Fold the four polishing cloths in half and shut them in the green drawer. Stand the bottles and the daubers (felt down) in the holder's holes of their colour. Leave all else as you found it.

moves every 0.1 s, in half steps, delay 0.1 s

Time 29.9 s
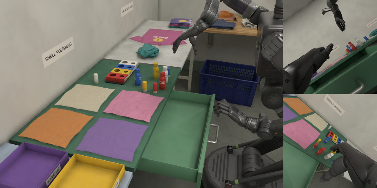C530 R557632593500600500405500530096t515488623i521606624m504606625r487607622l472604602e609564658 L586682519425552542545586474000t564404579i523420605m504416611r487421605l468432591e671631445

L418472524494498489500
L409478525493498488500
L409478525492498489500
L410480527492498489500
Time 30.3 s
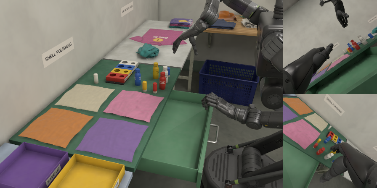C530 R556632593500600500405500531096t515488623i521606624m504606625r487607622l472604602e609564658 L571677523429559539551581471000t564404579i523420605m504416611r487421605l468432591e671642451

L410480527492500489500
L409478528493500488500
L410478527493500488500
L412480526495498486500e423598627
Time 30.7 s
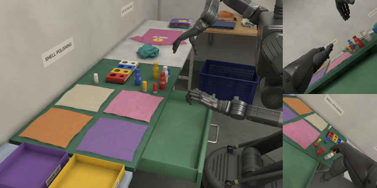C530 R556632593500600500405500530096t515488623i521606624m504606625r487607622l472604602e609564658 L554673528434566536557575467000t564404579i523420605m504416611r487421605l468432591e669667478

L415482526494498485500e399566573
L428482524489498478500e392544543
L442482523485498474500e390528523
L453482520483498470500e387516512
